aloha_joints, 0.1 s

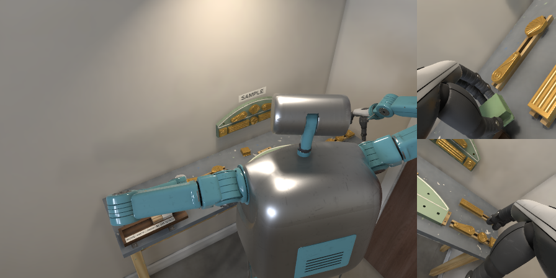R joints 32 123 -40 132 84 -30 36, 369 -431 239, 0 0 -100, 100 0 0, 96, tips 15 -12 123, 21 106 124, 4 106 125. L joints 37 91 -72 136 9 -44 82, 365 349 63, 10 0 -99, -99 4 -10, 30, tips 14 -23 124, 24 -68 125, 6 -69 125. Torso joints 326. Base. Camera -561 404 1151, 75 -14 -65, -23 -97 -4
[0.646, 1.588, -1.253, 2.365, 0.153, -0.760, 1.439, 0.31, 0.014, -0.023, 0.124, 0.024, -0.068, 0.125, 0.006, -0.069, 0.125, 0.551, 2.151, -0.693, 2.297, 1.466, -0.524, 0.628, 1.00, 0.015, -0.012, 0.123, 0.021, 0.106, 0.124, 0.004, 0.106, 0.125, 0.326, 0.000, 0.000, 0.000]

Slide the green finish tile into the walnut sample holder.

[0.575, 1.641, -1.332, 2.433, -0.067, -0.918, 1.762, 0.16, 0.018, -0.050, 0.116, 0.022, -0.056, 0.122, 0.005, -0.057, 0.121, 0.550, 2.151, -0.692, 2.297, 1.465, -0.525, 0.629, 1.00, 0.015, -0.012, 0.123, 0.021, 0.106, 0.124, 0.004, 0.106, 0.125, 0.326, 0.000, 0.000, 0.000]
